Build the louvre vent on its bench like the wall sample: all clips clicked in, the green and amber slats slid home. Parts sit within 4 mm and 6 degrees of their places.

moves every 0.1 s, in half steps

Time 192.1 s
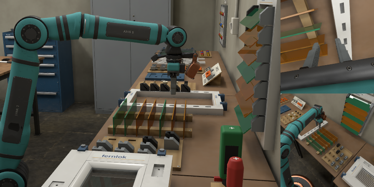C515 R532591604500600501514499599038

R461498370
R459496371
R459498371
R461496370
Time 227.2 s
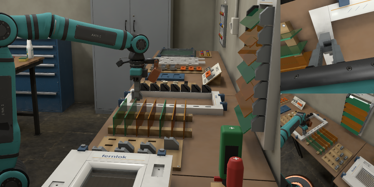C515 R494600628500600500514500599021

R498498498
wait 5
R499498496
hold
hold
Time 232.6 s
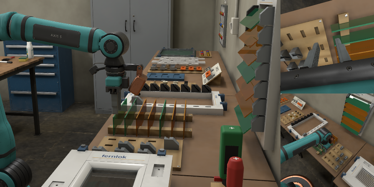C515 R476591541500600501514499599038

R472500369
R472498369
R472500369
R472498369
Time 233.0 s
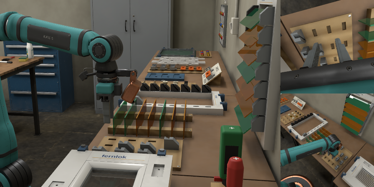C515 R472591518500600501514499599038

R474500372
R477512390
R482526412
R486536445
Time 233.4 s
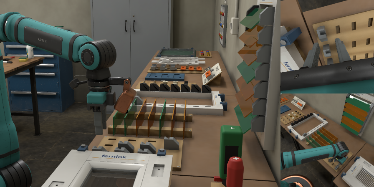C515 R468594500500600501514499599038

R494538473
R497526492
hold
R498500500
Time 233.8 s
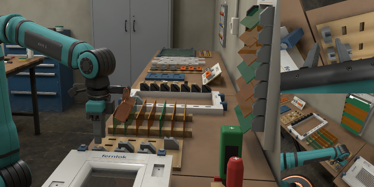C515 R468598497500600500514500599038

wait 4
R497498505
hold
hold
hold
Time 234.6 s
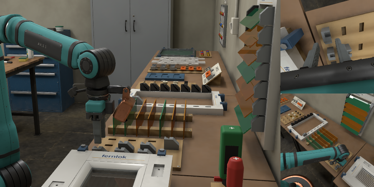C515 R467598498500600500514500599038

R498510502
R498526502
R498544502
R498552502
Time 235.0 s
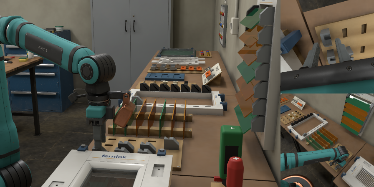C515 R468604498500600500514500599038

R498550502
R498542502
R498524500
hold
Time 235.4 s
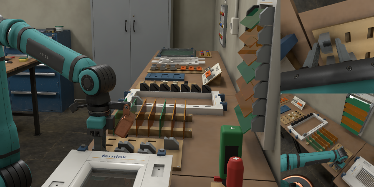C515 R468611498500600500514500599038

hold
R498496502500502500462
hold
hold
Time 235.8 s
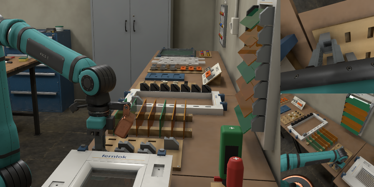C515 R468611498500600500515500599021

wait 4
R498488500
R498476500
R498452500
R498430502
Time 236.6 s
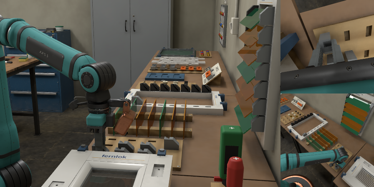C515 R468607498500600500515500599021

R499404510
R503392524
R513404551
R522430580
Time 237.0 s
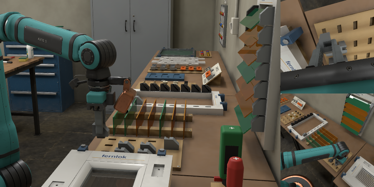C515 R468592500500600500514500599021

R530462607
R534484622
R537496630
R537500630
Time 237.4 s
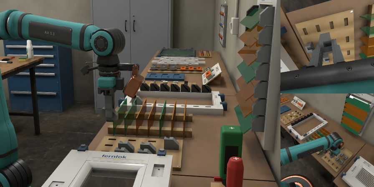C515 R474586518500600499514501599021

R537500630
R537500630
R537500630
R539500630
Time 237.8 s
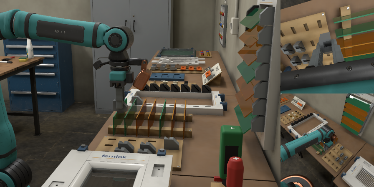C515 R481586544500600499514501599021

R539500630
R539500630
R537498630
R537498630
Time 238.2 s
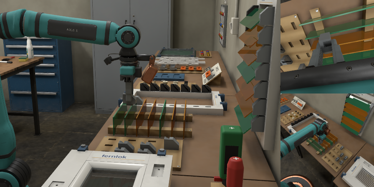C515 R488586564500600499514501599021

R537498630
R539500630
R539500630
R539500630
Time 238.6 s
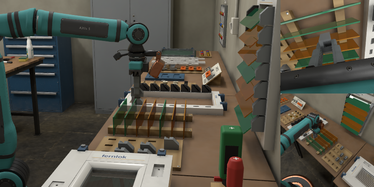C515 R496586589500600499514501599021

R537500630
R537502630
R537510626
R535522616
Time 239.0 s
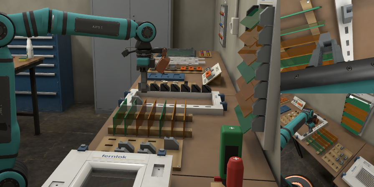C515 R502586612500600499514501599021

R527546591
R519564564
R509566533
R504554514
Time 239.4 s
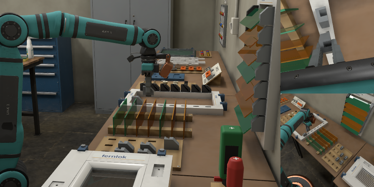C515 R507596626500600500514500599021

R498530502
hold
R498500498
hold
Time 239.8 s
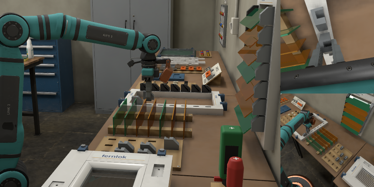C515 R507600626500600500515500599021

hold
hold
hold
R499498496
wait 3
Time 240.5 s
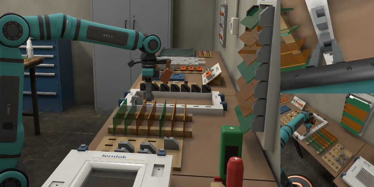C515 R507600626500600500515500599021

R497506496
R497516496500498498500
R497524496
R498522498
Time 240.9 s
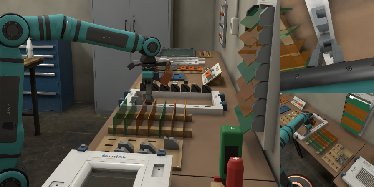C515 R507603625501600500514500599021

R498522498
R498522498
R500524498
R500522498
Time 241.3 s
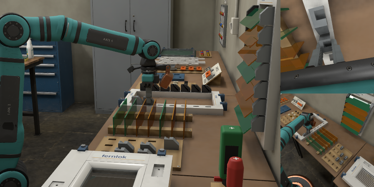C515 R507606625501600500514500599021

R499526496
R500530498
R500532498
R498530498
R498522498
R497512496
R497502496
R497494496
R497492496
hold
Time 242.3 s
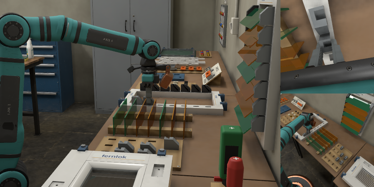C515 R507606625500600500514500599021

hold
R497494496500500500517
R499498496
R500500498
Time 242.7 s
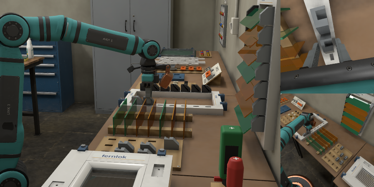C515 R507606625500600500514500599038

R500500500
R498488500
R498476498
R497454496
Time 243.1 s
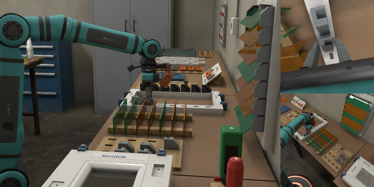C515 R507605625500600500514500599038

R497436490
R494428471
R490432445
R484456411
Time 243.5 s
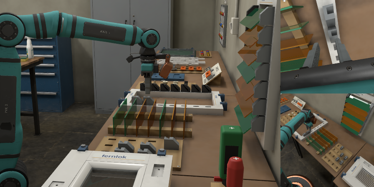C515 R506594621501600500514500599038

R479476388
R477492374
R476496370
R476498368
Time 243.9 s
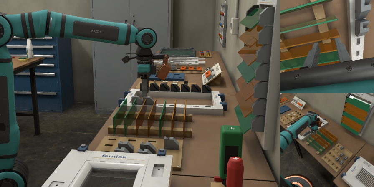C515 R502591597500600501514499599038

R476498368
R476498368
R478498370
R476500368
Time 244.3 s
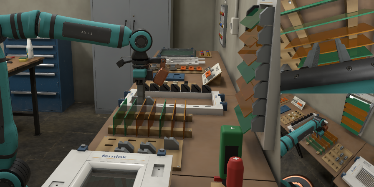C515 R498591574500600501514499599038

R476498368
R476500368
R476498368
R476500370
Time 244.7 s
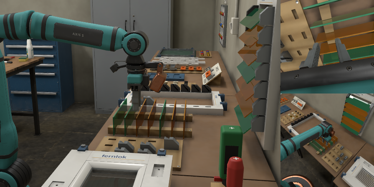C515 R494591551501600501514499599038

R476498370
R476498370
R478498368
R478498368
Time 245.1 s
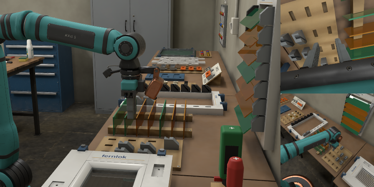C515 R491591531501600501514499599038

R479502374
R479514392
R484528413
R489536447
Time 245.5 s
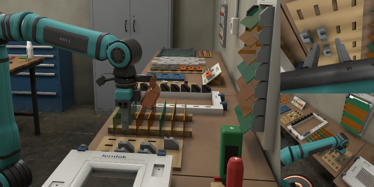C515 R487594510501600501514499599038

R494536473
R497524492
hold
R498500502
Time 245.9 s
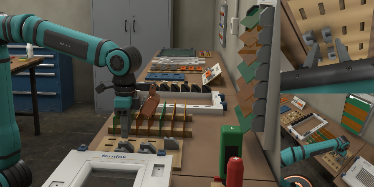C515 R487598508500600500514500599038

hold
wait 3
R499498504
hold
hold
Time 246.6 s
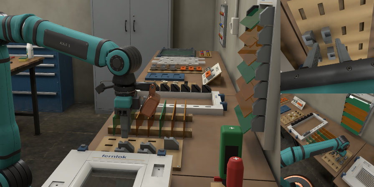C515 R487598508500600500514500599038

hold
R498510502
R498526502500502500500
R498544502
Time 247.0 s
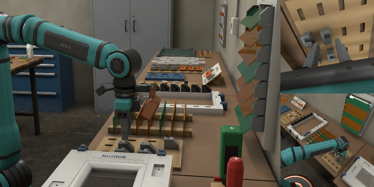C515 R487601508500600500514500599038

R498554502
R498550502
R498540502
R496522501
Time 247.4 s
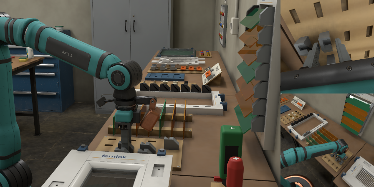C515 R487609508500600500514500599038

hold
R498500500
R498498502500500500462
hold
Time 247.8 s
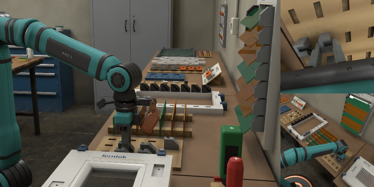C515 R487611508500600500514500599025

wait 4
R498496500
R498488500
R498476502
R498452502
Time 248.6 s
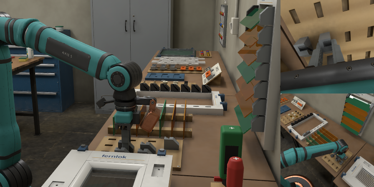C515 R487609508500600500514500599021

R499430504
R499406508
R503394520
R511404549
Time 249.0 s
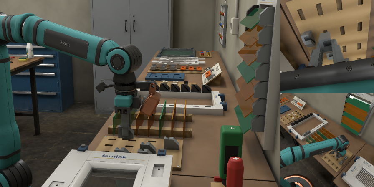C515 R487598509500600500515500599021

R522428578
R528460607
R532482621500500500500
R533494629
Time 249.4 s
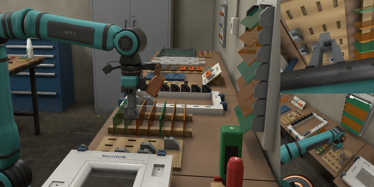C515 R491586523500600500514500599021

R535498630
R535500630
R535500628
R533500629
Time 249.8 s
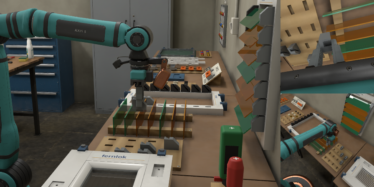C515 R498586548500600499514501599021

R533498631
R535498630
R535500630
R535500628
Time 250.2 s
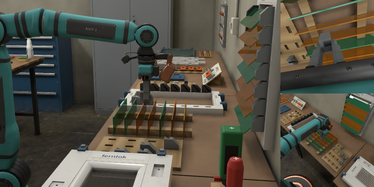C515 R505586571500600499515501599021

R535500628
R535498628
R535500630
R535500630
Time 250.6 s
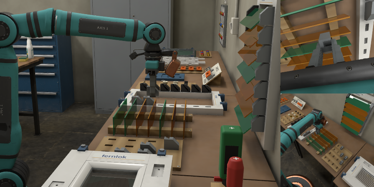C515 R511586593500600499515501599021

R535502628
R534508624
R531522615
R525546591
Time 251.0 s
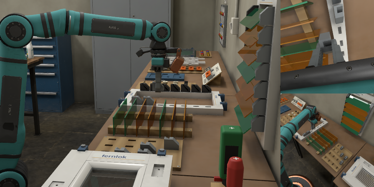C515 R517587613500600499514501599021

R517566562
R509566531
R502552512
R498528502
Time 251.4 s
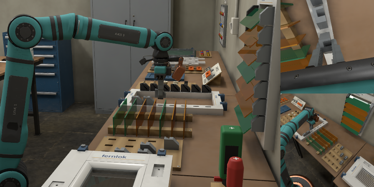C515 R520598624500600500515500599021

hold
hold
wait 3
R499498496
hold
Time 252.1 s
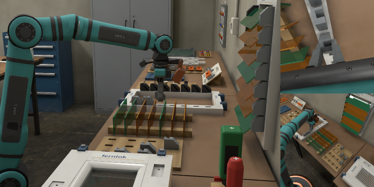C515 R520600624500600500515500599021

hold
hold
R497506496
R497516496
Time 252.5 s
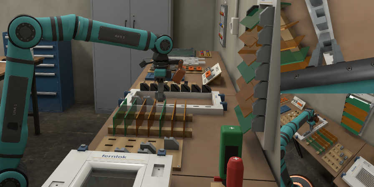C515 R520600624500600500515500599021

R497524496
R498522498
R498522498
R498522498
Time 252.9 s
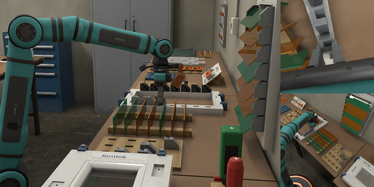C515 R520605623500600500515500599021

R500524498
R500522498
R498526498
R498530498
R498532498
R498530498
R500522498
R498510498
R498502498
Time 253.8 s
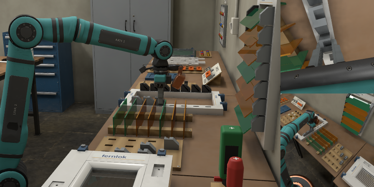C515 R520606623500600500515500599021

R498494498
R498492498
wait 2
R498494498500500500517
R498498498
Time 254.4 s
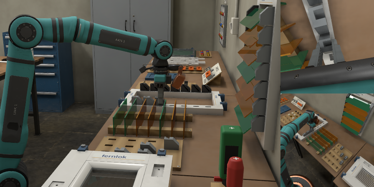C515 R520606623500600500514500599034

hold
R500500498
R500490498
R498476498
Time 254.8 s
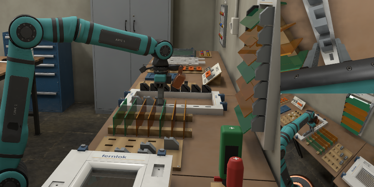C515 R520606623500600500515500599038

R497452496
R497434490
R491426469
R483434442
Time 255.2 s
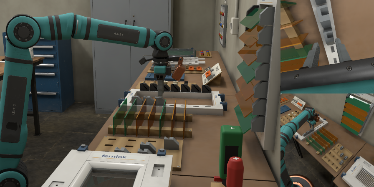C515 R519595621500600500514500599038

R473454409
R467476388
R463492374
R463498370
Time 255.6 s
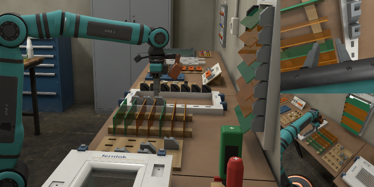C515 R514591601500600501515499599038

R463498370
R465498370
R465498370
R465498370
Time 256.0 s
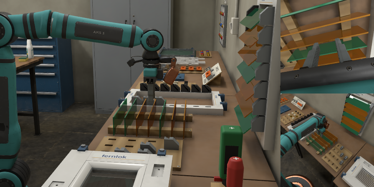C515 R508591578500600501515499599038

R463498370
R463498370
R463498370
R463498372
